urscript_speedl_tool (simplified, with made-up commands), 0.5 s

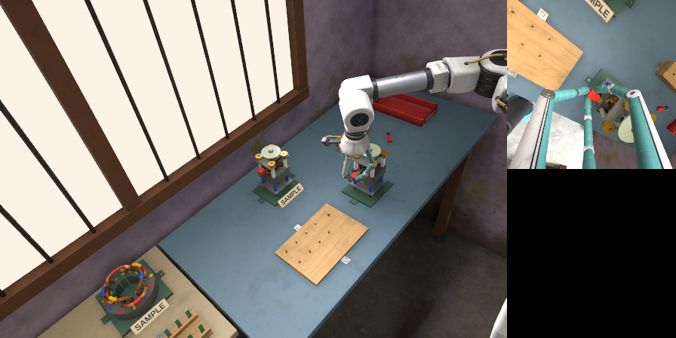R 191 866 842, 3 99 15, 63 -13 76, 14, tips 0 -11 200, 12 7 200, -15 -1 198. Base. Camera 1004, -10 68 73, 99 15 0

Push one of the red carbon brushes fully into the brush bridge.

speedl(in_tool([0.000, 0.007, 0.001, -0.01, 0.00, 0.00]), a=5)
rq_move(254)
set_thumb([0.000, 0.003, 0.000])
set_index([0.006, 0.007, 0.002])
set_middle([0.000, 0.000, 0.000])
set_base([0.000, 0.000, 0.000])
